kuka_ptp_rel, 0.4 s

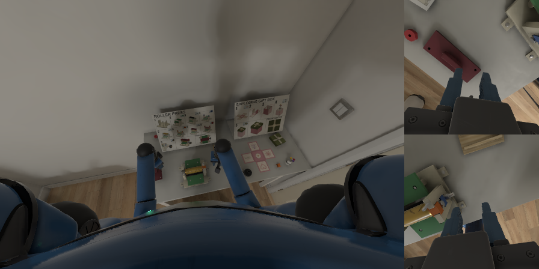R joints -18 -6 111 1 -105 24, 380 -116 153, 0 1 -100, -10 -100 -1, 34. L joints 5 -7 110 0 -100 -52, 397 243 139, 4 0 -100, -73 -69 -3, 30. Torso joints 829. Base. Camera 99 -4 941, 53 -3 -85, -6 -100 0

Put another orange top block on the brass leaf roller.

R: PTP_REL {A1 19.23, A2 -2.19, A3 -1.41, A4 -0.16, A5 3.53, A6 -1.93}
L: PTP_REL {A1 6.35, A2 3.96, A3 -13.09, A4 0.15, A5 7.38, A6 33.26}
